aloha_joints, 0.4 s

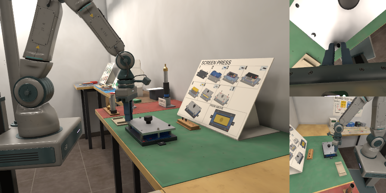R joints 0 12 4 134 -2 33 -153, 402 24 59, 1 -1 -100, -36 -93 0, 14. Torso joints 444. Base. Camera 430 -882 283, 4 99 -16, 100 -5 -6
[-0.007, 0.217, 0.075, 2.346, -0.042, 0.574, -2.663, 0.13, 0.444, 0.000, 0.000, 0.000]

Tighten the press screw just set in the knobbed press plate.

[-0.052, 0.217, 0.021, 2.347, -0.016, 0.570, -2.377, 0.00, 0.444, 0.000, 0.000, 0.000]
